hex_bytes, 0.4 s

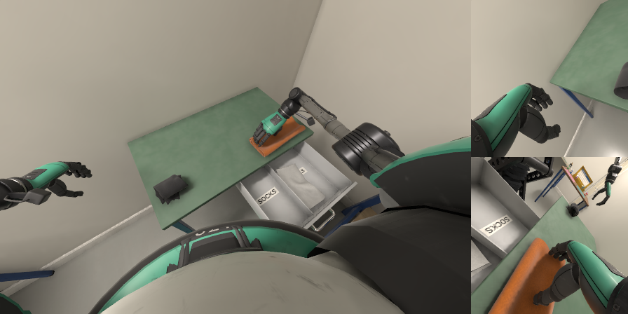R 155 582 474, -10 99 12, -80 0 -60, 88, tips 15 -5 124, 21 98 126, 4 99 125, -12 99 122, -28 98 106. L -481 466 196, -1 100 9, 7 9 -99, 44, tips 15 -17 124, 21 -76 125, 4 -77 125, -12 -77 122, -28 -79 109. Base. Head -14 56. Camera 1416, 1 84 54, 100 -1 0

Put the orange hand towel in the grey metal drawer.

80C80184E8008008001588008008008008008008008008008008008008008008008008008008008008008A3800800800800800800800800800800800800800800800800800800800800
